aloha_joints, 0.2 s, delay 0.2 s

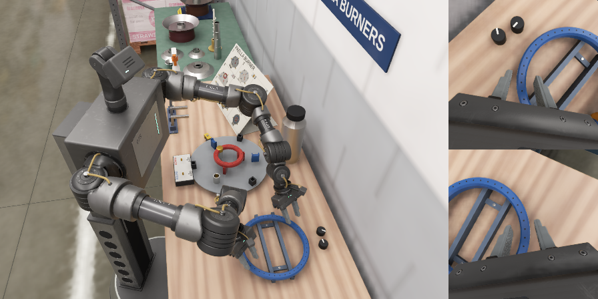R joints 90 12 -122 108 -77 -35 37, 528 -185 969, 45 -22 -87, -45 -89 0, 42. L joints 82 12 -106 74 -43 -15 -69, 660 29 972, 39 -30 -87, -61 -79 0, 42. Torso joints 877. Base. Camera 573 -785 2138, -16 69 -71, 98 21 -1
[1.426, 0.207, -1.852, 1.297, -0.753, -0.264, -1.204, 0.38, 1.568, 0.210, -2.131, 1.885, -1.343, -0.610, 0.651, 0.38, 0.877, 0.000, 0.000, 0.000]

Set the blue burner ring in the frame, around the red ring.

[1.419, 0.205, -1.853, 1.285, -0.742, -0.265, -1.211, 0.38, 1.569, 0.210, -2.130, 1.885, -1.343, -0.609, 0.651, 0.38, 0.877, 0.000, 0.000, 0.000]
